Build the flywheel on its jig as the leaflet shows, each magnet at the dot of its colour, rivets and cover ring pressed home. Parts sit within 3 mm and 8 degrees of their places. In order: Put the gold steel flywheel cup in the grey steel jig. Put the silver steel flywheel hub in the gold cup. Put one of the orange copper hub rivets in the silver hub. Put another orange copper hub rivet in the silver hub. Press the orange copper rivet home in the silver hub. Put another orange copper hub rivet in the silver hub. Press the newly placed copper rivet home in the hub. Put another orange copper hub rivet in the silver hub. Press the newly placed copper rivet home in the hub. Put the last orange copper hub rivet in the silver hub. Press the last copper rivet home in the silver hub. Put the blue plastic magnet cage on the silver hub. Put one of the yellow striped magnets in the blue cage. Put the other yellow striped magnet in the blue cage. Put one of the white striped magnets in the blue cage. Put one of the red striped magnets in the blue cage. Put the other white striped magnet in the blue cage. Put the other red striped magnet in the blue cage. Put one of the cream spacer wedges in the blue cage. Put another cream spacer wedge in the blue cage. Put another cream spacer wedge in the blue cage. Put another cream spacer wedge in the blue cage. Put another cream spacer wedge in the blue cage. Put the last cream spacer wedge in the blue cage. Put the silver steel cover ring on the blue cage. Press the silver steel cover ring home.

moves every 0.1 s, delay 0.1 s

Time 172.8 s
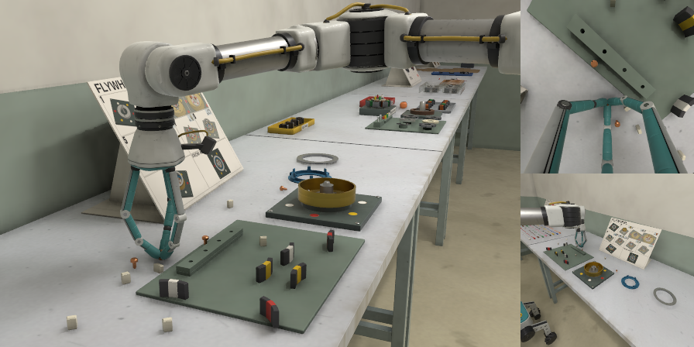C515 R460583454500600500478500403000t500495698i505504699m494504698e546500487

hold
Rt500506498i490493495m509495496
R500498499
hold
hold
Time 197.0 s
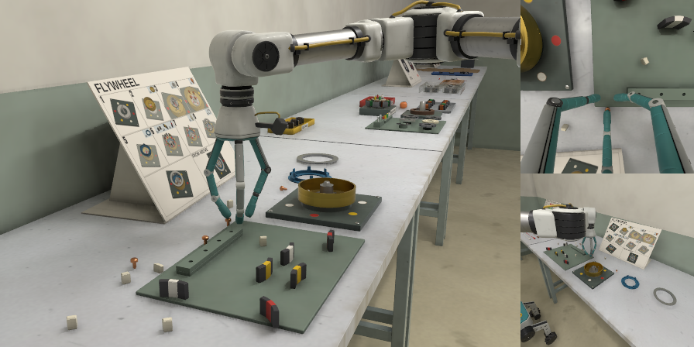C515 R490579489500600500419500441031t500478699i519511699m481511700e579499510

R500496499
hold
hold
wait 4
R496498501501500503500e500498500
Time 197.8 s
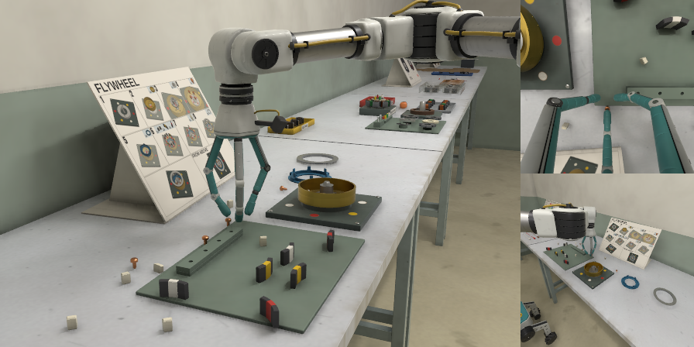C515 R489578489500600500419500441031t500478699i519511699m482511700e579498510

R491498503502500506500
R488502505504500509500
R488506504505500511500
R492508502504500508500
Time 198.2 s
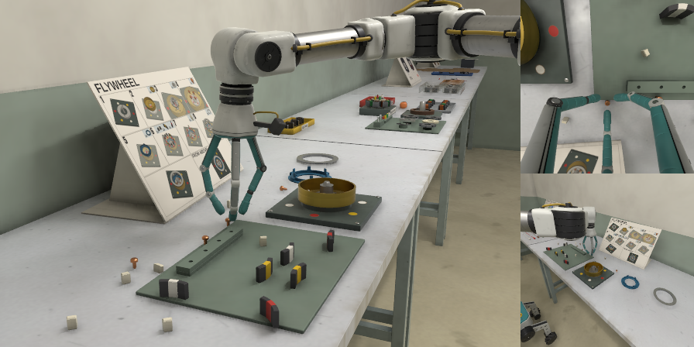C515 R486579490493600503419496441031t500478699i519510699m482511700e580498510

R496505501
R498503500501500502500
R499503499
hold
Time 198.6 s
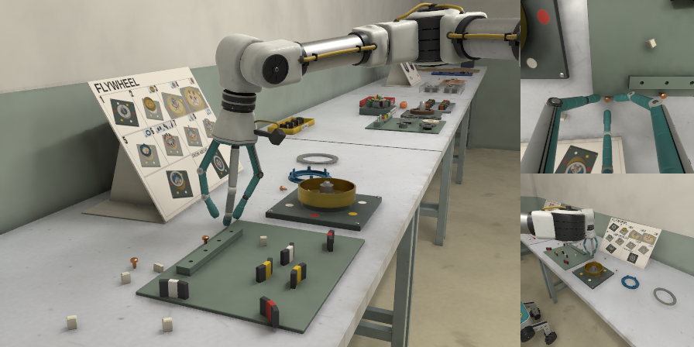C515 R484581491488599506420493441031t500478699i519510699m482511700e581500511

hold
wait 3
Rt500504500i496498500m494503500
hold
Rt500504500i496498500m494503500
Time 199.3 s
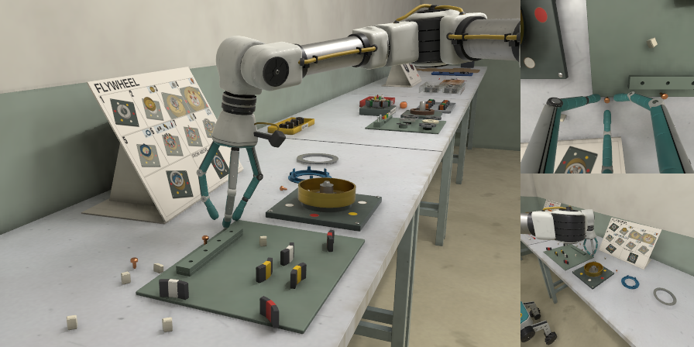C515 R484582491487599506420493441031t500478699i519510699m481511700e581500511

Rt500503500i497499500m494503500
Rm494504500
Rm494504500
Rm494504500
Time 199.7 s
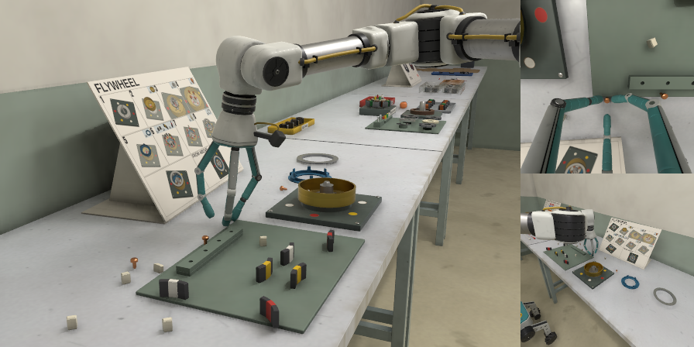C515 R484582491487599506420493441030t500484699i513508699m472516700e581500511

Rm494503500
Rm494503500
Rm494503500
Rm495503500
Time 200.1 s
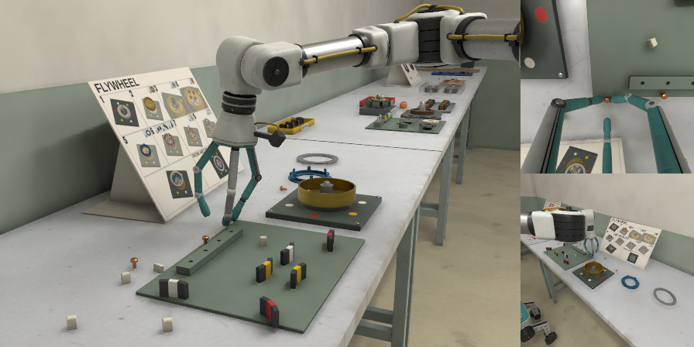C515 R484582491487599506420493441035t500484699i513508699m466520700e581500511

hold
hold
hold
R500499499
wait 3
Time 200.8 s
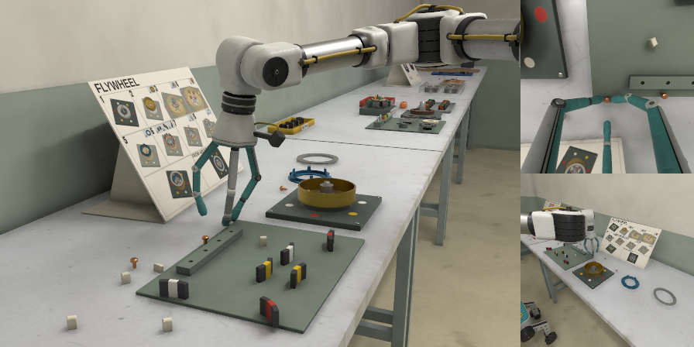C515 R483582491487599506420493441039t500484699i513508699m460523700e581500511

hold
Rt500501501i499499501
hold
Rt500502500i498499500
Rt500503500i497498500
Rt500504499i497498499
hold
Rt500504499i497498499
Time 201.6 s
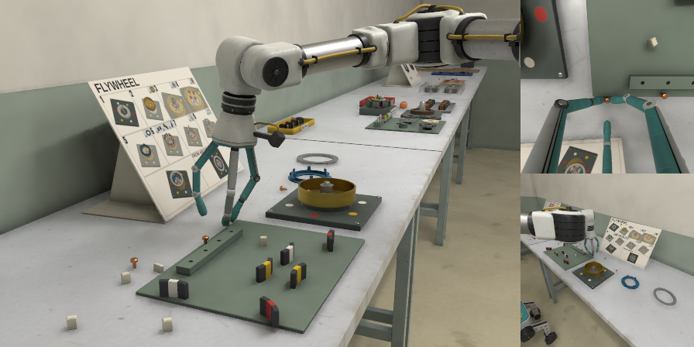C515 R483582491487599506420493441035t500488700i511507700m460523700e581500511

Ri497497499
Ri498496499
hold
hold
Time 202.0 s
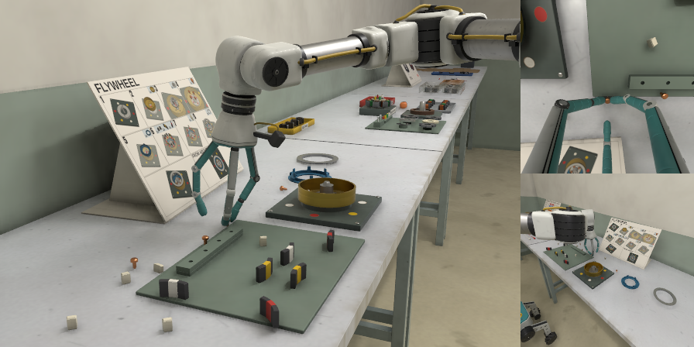C515 R483582491487599506420493441034t500489700i510507700m460523700e581500511

R501497499
R500495499
R500494499
R500493499
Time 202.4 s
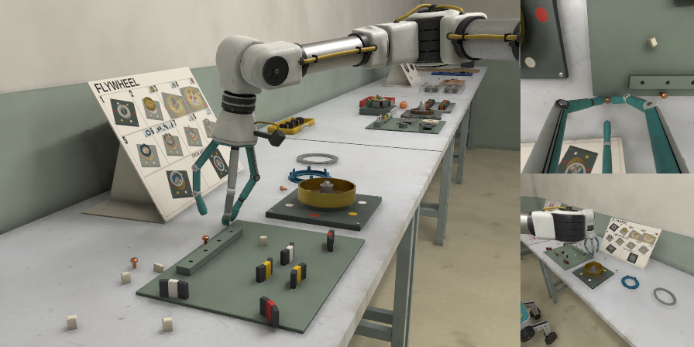C515 R483581491487599506420493441034t500489700i511507700m460523700e581500511

R500494499
R500494499
hold
hold
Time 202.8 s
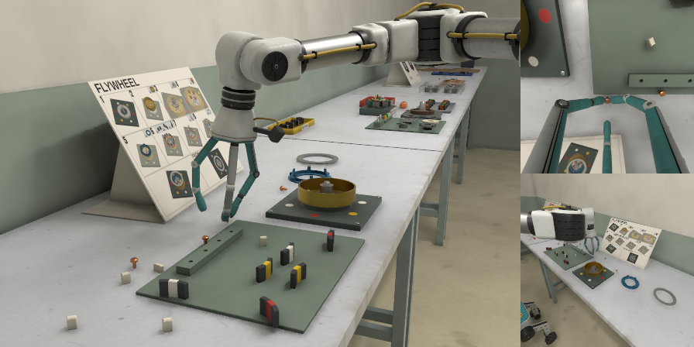C515 R483579491487599506420493441034t500489700i511507700m460523700e581499511

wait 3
R505489501500503500500
R509481503500506500500
R512473505500508500500
R514472505500509500500
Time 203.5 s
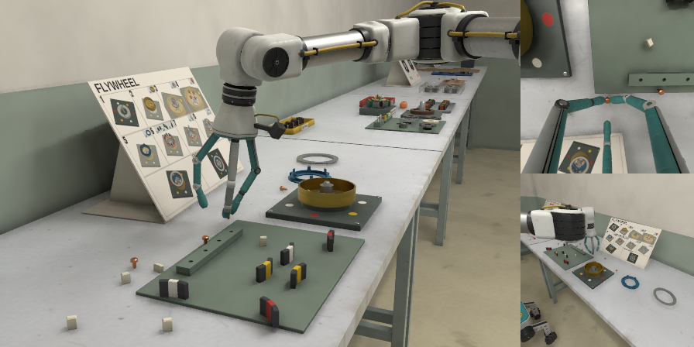C515 R484578492488599506419493442034t500489700i511507700m460523700e583498511

R518475506500512500500
R525481508500516500500e522492507
R530484508500519500500
R531484509499520500500
